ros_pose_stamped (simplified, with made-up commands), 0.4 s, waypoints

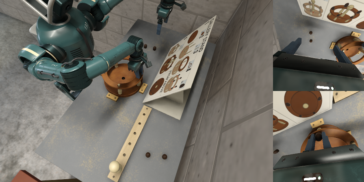R 448 32 137, 17 -3 -99, -16 -99 0, 23. L 449 329 251, -1 0 -100, 0 -100 0, 110. Base. Camera 637 -426 820, -20 45 -87, 90 44 2
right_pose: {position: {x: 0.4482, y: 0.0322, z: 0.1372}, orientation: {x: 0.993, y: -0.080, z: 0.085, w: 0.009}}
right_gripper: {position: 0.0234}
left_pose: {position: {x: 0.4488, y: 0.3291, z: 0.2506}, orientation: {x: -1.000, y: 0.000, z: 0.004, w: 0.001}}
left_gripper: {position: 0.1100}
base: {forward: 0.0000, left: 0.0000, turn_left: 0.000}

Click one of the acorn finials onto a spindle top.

right_pose: {position: {x: 0.4481, y: 0.0323, z: 0.1273}, orientation: {x: 0.993, y: -0.080, z: 0.085, w: 0.009}}
right_gripper: {position: 0.0003}
left_pose: {position: {x: 0.4485, y: 0.3292, z: 0.2503}, orientation: {x: -1.000, y: 0.000, z: 0.004, w: 0.001}}
